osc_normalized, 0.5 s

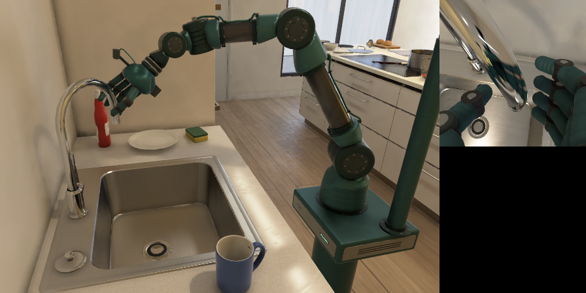R 756 -115 1168, 73 14 -67, 19 -98 0, 46, tips 0 -33 144, 35 31 147, 12 31 147, -12 31 147, -35 31 147. Camera 693 867 1484, -23 -88 -42, -97 25 1

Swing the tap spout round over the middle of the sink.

[-0.247, 0.332, 0.001, 0.006, 0.008, -0.129, 0.42, 0.000, 0.022, -0.006, 0.000, -0.015, 0.003, 0.000, -0.015, 0.003, 0.000, -0.002, -0.001, 0.000, -0.015, 0.003]
